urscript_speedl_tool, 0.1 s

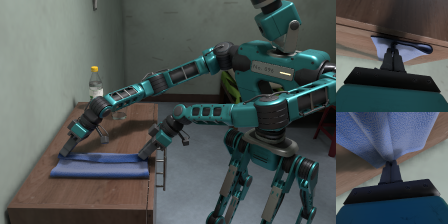R -352 582 927, -62 76 -20, -8 -31 -95, 5. L -73 581 919, -66 75 -3, 4 0 -100, 7. Camera 619, 1 41 91, 100 -3 0

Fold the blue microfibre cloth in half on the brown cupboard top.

speedl(in_tool([0.001, -0.011, 0.001, 0.00, 0.00, 0.00]), a=5) # right
rq_move(178) # right
speedl(in_tool([0.004, -0.011, 0.004, 0.00, 0.00, 0.00]), a=5) # left
rq_move(176) # left
